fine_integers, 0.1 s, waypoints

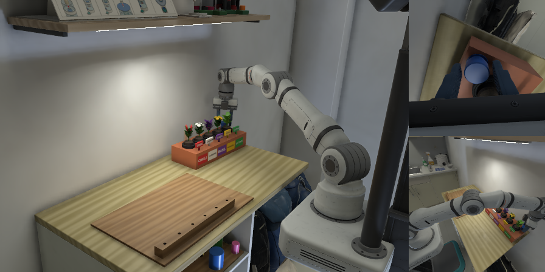R 717 -338 94, 0 0 -100, -89 -47 0, 44. Base. Camera -215 1119 665, 55 -76 -35, -80 -59 3
71726,-33787,9351,-26864,16234,30,4422,0,0,0

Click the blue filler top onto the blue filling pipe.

71812,-33707,11551,-26853,16324,33,4422,-33,-5,7
